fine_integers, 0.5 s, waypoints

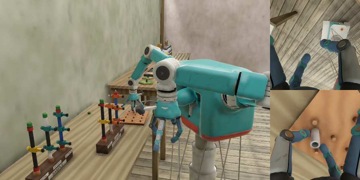R 159 -729 55, 0 0 -100, 52 85 -1, 30, tips 0 -22 124, 93 0 111, 0 22 123, -95 0 110. L 388 360 367, 0 0 -100, 75 -66 0, 30, tips 0 22 123, 96 0 109, 0 -22 123, -96 0 108. Base. Camera 690 1003 728, -29 -92 -28, -95 31 -2
15899,-72868,5463,-8476,-30214,81,3009,0,-2196,12362,9346,0,11100,0,2153,12339,-9505,0,10966,38839,35965,36691,28615,12923,62,3030,0,2200,12298,9606,0,10854,0,-2170,12340,-9613,0,10839,0,0,0

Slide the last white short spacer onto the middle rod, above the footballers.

15904,-72861,5482,-8474,-30217,80,1895,0,-1534,12290,9688,0,10770,0,1680,12259,-9590,0,10880,38850,35966,36685,28616,12922,64,3089,0,2207,12297,9613,0,10846,0,-2179,12336,-9621,0,10831,-4,0,-6
